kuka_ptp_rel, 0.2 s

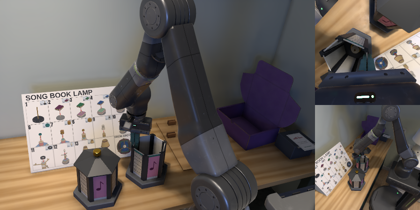R joints -20 43 100 -1 38 50, 494 88 932, 0 0 -100, 50 87 0, 2. Torso joints 540. Base. Camera -328 352 1633, 79 -33 -52, -34 -94 8

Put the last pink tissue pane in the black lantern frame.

GRIP(16.2)
